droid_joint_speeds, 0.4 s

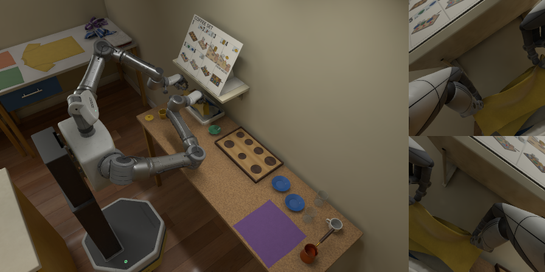R joints 65 20 -61 96 1 -83 80, 749 64 161, 53 7 -85, 85 -1 53, 0, tips 17 42 134, 18 58 135, 7 48 67, -11 46 61. L joints 107 66 -113 107 -159 42 -69, 753 239 161, 53 -9 -84, -84 3 -54, 0, tips 17 -41 133, 19 -57 134, 7 -48 68, -12 -47 60. Torso joints 653. Base. Camera -69 -1062 1360, 40 54 -74, 79 -61 -1

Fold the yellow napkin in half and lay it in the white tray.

[0.00, 0.00, 0.00, 0.00, 0.00, 0.00, 0.00, 1.00, 0.000, 0.000, 0.000, 0.000, 0.000, 0.000, 0.000, 0.000, 0.000, 0.000, 0.000, 0.000, 0.00, 0.00, 0.00, 0.00, 0.00, 0.00, 0.00, 1.00, 0.000, 0.000, 0.000, 0.000, 0.000, 0.000, 0.000, 0.000, 0.000, 0.000, 0.000, 0.000, 0.000, 0.000, 0.000, 0.000]
